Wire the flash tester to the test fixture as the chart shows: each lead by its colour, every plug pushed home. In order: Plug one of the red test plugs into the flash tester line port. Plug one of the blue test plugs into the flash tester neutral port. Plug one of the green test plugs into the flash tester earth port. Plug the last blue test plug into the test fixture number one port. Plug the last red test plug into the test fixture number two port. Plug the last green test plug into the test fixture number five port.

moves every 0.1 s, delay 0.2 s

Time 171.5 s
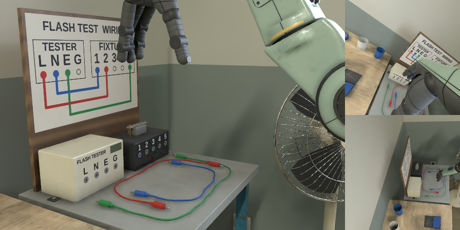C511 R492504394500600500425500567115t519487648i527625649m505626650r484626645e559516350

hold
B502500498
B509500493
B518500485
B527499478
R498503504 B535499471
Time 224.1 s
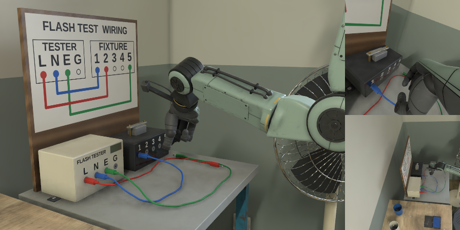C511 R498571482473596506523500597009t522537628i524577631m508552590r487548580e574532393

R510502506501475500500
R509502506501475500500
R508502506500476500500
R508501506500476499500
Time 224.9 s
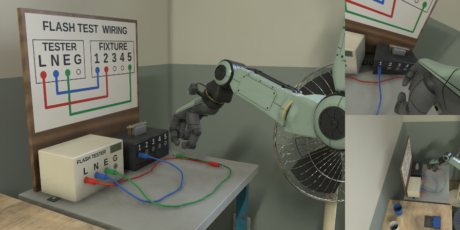C511 R507573486479597487447500585009t522537628i524577631m508552590r487548580e579532394

R510502507500470500500
R510502507500469500500
R510502507501469499500
R511502506501469499500
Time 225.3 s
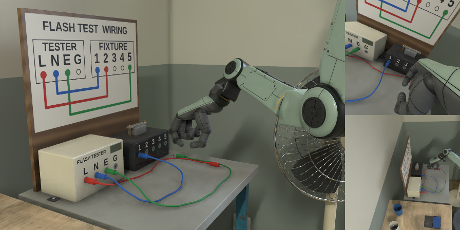C511 R511574489487597480415499553009t522537628i524577631m508552590r487548580e577530406

R511502506500469499500
R510502507500468499500
R510502507501469499500
R510502506501469499500
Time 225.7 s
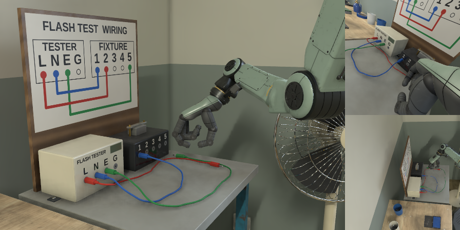C511 R517575492499598478400499501009t522537628i524577631m508552590r487548580e572523427

R510502505501468499500
R510501506501469500500
R510501505500469500500
R510502505500470499500
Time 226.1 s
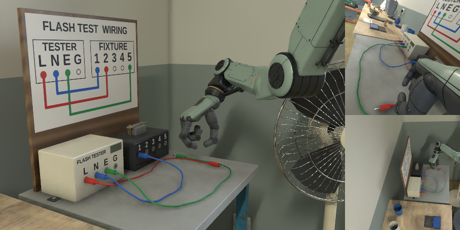C511 R522576494508598481408500460009t522537628i524577631m508552590r487548580e569516438

R508501504501477499500
R505501503501485500500
R503500501500492500500
hold
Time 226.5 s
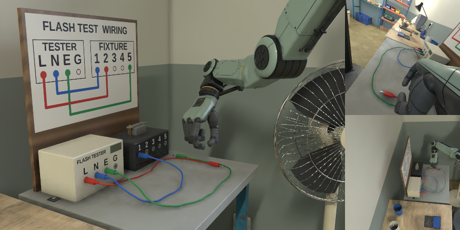C511 R526577496514598486431500428009t522537628i524577631m508552590r487548580e563507449

hold
hold
hold
R504511494
R509521489500499500500
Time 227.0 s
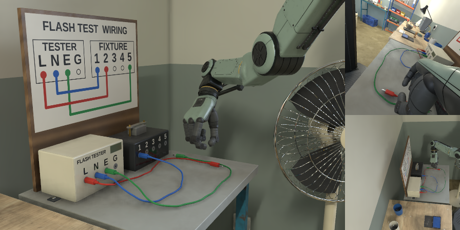C511 R526577497514598487434499425009t522537628i524577631m508552590r487548580e562505451

R509522491
R505518496
R503517499
R502514501
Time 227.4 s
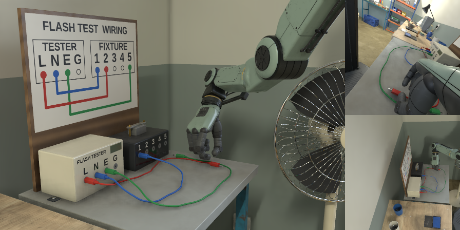C511 R529584493515598487435499424009t522537628i524577631m508552590r487548580e563507449

R501508501
hold
Rt500499501
Rt500500501i500498500
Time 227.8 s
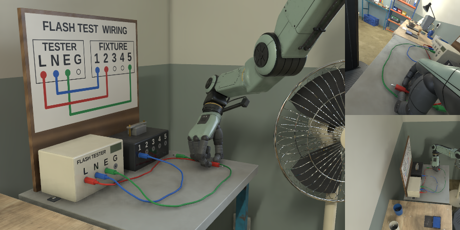C511 R530589493515598487435500424008t522538628i524577631m508552590r487548580e563505451

Rt500503501i500495500
Ri501495500
Ri501495500
Rt500498501i501495500
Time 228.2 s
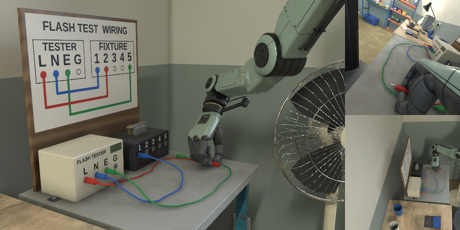C511 R530589494515598487435500424005t523538628i524574631m508552590r487548580e563506451

Rt500497500i500495500
Ri500495500
Ri501495500
Ri501494499
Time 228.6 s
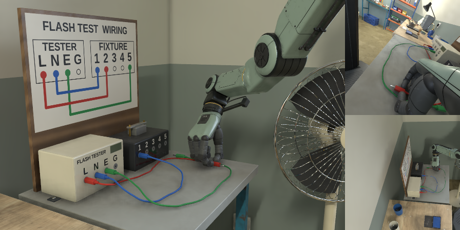C511 R530589493515598487435500424003t523537628i525567631m508552590r487548580e563506451

Rt500499501i500499499
Rt500502500i500498498m500500499r500500499
Rt500505499i501496497m500499496r500500497
R500501500500500500500t500506499i501494497r500500496
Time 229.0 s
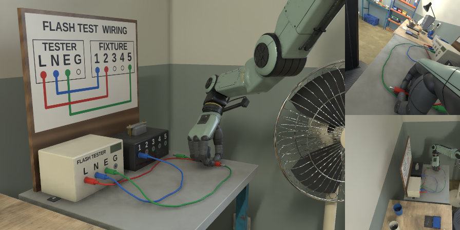C511 R530589493515598487435500424002t522537628i525564631m508552590r487548580e563506451

Rt500506499i501493497m500500496
Rm500500496r500500497
Rm500500496r500500497
Rt500507498i501492496m500500496r500500497
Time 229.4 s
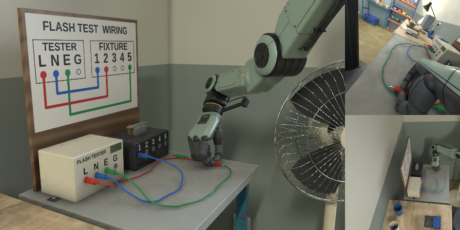C511 R530589494515598487435500424000t523539628i525564631m508552585r487548575e563506451

R500501499t501508497i502491495m500500496r500501497
R500497499t501512496i503488493m500500496r500501497
R499493498r500501497
R497491494t501512495i503487492m500501498r500501497
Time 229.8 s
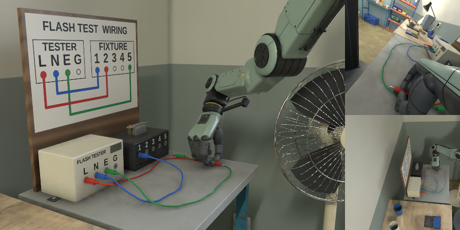C511 R530589493515598487435500424000t523539628i525564632m508552579r487549571e563506450

R495491491m500501498r500501498
R497495493
R499498498m500501499r500501499
hold
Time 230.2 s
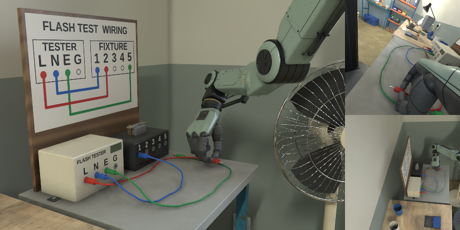C511 R529585491515598488435500424000t523539629i525564632m508553576r486550568e563509446

hold
hold
R497503494
R494507489t500510496i502489493
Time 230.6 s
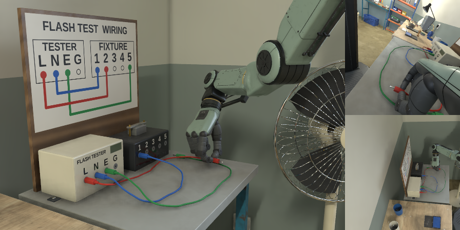C511 R529585491515598487435500424001t523539629i525564632m508554576r486551567e563510446

R494509491t500509496
R497507495t501507497i502492495
R499505498t500502499i500497498
Rt500499500i500501500
